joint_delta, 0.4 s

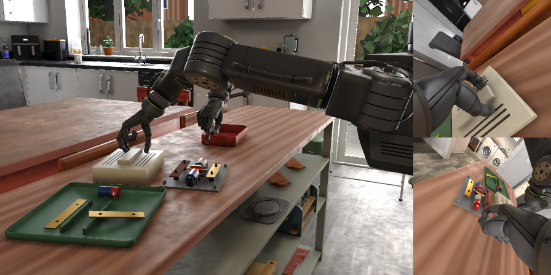R joints 88 11 -87 53 119 -72 -62, 590 27 65, 0 0 -100, -16 99 0, 0, tips 28 65 79, 24 92 102, 4 34 53, -8 31 49, -19 32 46. L joints 105 25 -123 66 75 -62 76, 692 238 54, -4 6 -100, -87 -49 0, 44, tips 13 -11 105, 19 -67 105, 5 -67 105, -9 -34 54, -18 -33 48. Torso joints 611. Camera -144 932 346, 62 -75 -23, -76 -64 1

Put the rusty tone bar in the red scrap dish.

Rt500499502i500500500m500499501r500500500l500500500 L502500501500501498498499t500499500i500500500m500500500r500500501l501500501
